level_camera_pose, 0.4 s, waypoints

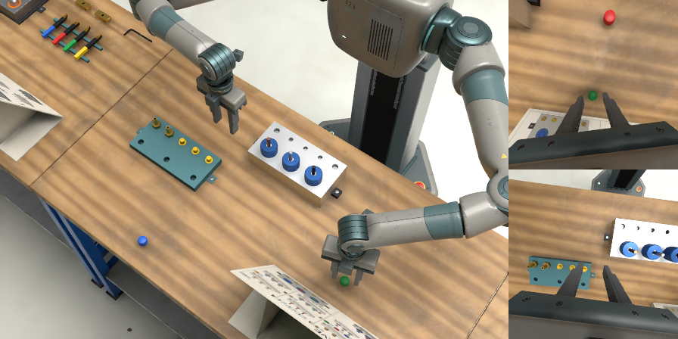R -142 1536 1037, 0 100 0, 77 0 -64, 48. L 162 1652 641, 0 100 0, 94 0 -35, 46. Base. Camera 1701, -4 86 50, 100 4 0
R464884509500600500577500436048 L540913410500600500594500465046 B500500500

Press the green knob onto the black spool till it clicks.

R464885509500600500578500438048
